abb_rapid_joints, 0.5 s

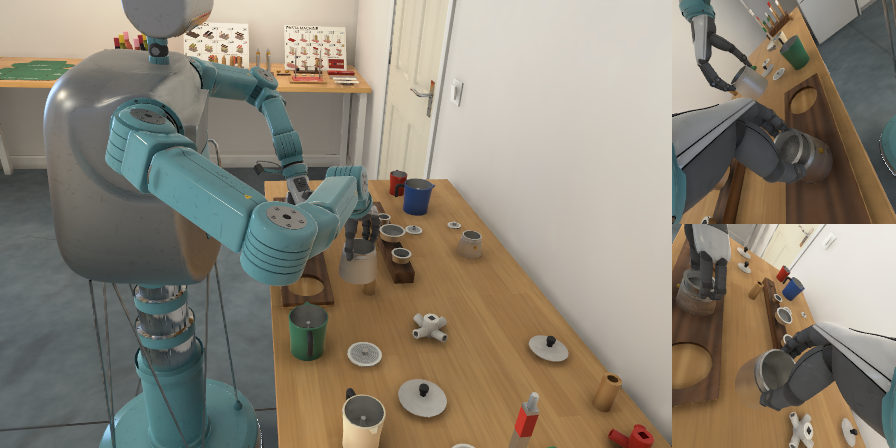R joints 77 48 -84 114 63 -52 20, 460 -112 955, 0 0 -100, 63 78 0, 66, tips 15 6 125, 21 87 126, 4 87 126. L joints 76 52 -104 127 48 -37 21, 350 99 884, 2 -3 -100, -39 92 -4, 51, tips 15 -11 124, 22 -77 125, 4 -76 126. Torso joints 340. Base. Camera 242 -1055 1532, 15 87 -48, 99 -14 5
T_ROB_R: MoveAbsJ [76.7,48.1,-84.3,114.5,63.2,-51.8,19.5], vmax, fine, tool0;
T_ROB_R: g_MoveTo 66.2;
T_ROB_R: Set_thumb [15.1,5.8,124.7];
T_ROB_R: Set_index [21.0,87.0,125.7];
T_ROB_R: Set_middle [4.1,87.0,125.5];
T_ROB_L: MoveAbsJ [76.3,52.3,-104.5,126.7,47.5,-36.7,20.9], vmax, fine, tool0;
T_ROB_L: g_MoveTo 50.8;
T_ROB_L: Set_thumb [15.1,-10.9,124.1];
T_ROB_L: Set_index [21.6,-77.0,125.4];
T_ROB_L: Set_middle [3.8,-76.4,126.1];
Set_torso [340.2];
Set_base [0.0,0.0,0.0];

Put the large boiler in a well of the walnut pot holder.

T_ROB_R: MoveAbsJ [71.5,44.8,-90.6,124.8,57.8,-48.8,13.2], vmax, fine, tool0;
T_ROB_R: g_MoveTo 51.2;
T_ROB_R: Set_thumb [15.4,15.5,124.7];
T_ROB_R: Set_index [21.2,80.7,125.8];
T_ROB_R: Set_middle [4.1,83.2,125.4];
T_ROB_L: MoveAbsJ [79.1,52.9,-104.1,127.9,51.0,-37.7,20.0], vmax, fine, tool0;
T_ROB_L: g_MoveTo 80.5;
T_ROB_L: Set_thumb [14.7,3.9,124.1];
T_ROB_L: Set_index [21.6,-95.1,125.4];
T_ROB_L: Set_middle [3.7,-97.0,124.9];
Set_base [0.2,0.1,0.0];
